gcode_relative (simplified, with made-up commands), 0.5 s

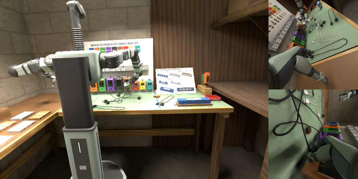R 550 -259 66, 58 1 -82, -1 100 0, 0, tips 13 31 104, 20 42 105, 6 47 105, -8 34 55. L 332 381 174, 1 -1 -100, -43 90 -1, 81, tips 13 10 103, 18 -89 104, 3 -90 105, -11 -90 102. Base. Camera -905 -417 447, 97 6 -25, 5 -100 -5

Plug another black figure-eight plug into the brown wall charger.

T1 G91 G1 X9.2 Y-0.2 Z0.8 A0.0 B0.0 C0.0 S0.0
T1 M100 (thumb) 5.1 23.5 -19.6
T1 M100 (index) -4.1 -13.2 -8.9
T1 M100 (middle) -1.7 -12.3 -9.2
T1 M100 (ring) 0.0 0.0 -3.5
T2 G91 G1 X-0.4 Y0.3 Z0.0
